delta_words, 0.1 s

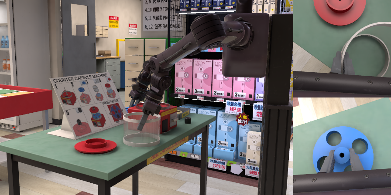R -82 384 2002, -36 86 35, 70 0 71, 31. L -24 334 1298, -40 92 0, 0 0 100, 4. Base. Camera 420, 0 16 99, 100 -1 0

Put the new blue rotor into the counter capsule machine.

R up 1 tipaway 0 close 8 L down 1 tipaway 0 close 4 B500500500
